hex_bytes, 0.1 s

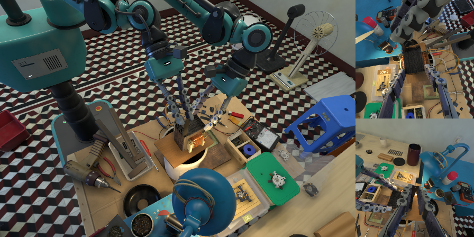R 36 419 297, 40 64 -65, -85 0 -52, 15. L 99 487 340, -41 85 -33, -57 4 82, 54. Camera 828, 4 82 56, 100 -5 0

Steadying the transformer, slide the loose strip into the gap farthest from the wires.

7C480582E800800800E998008008008008008008F7
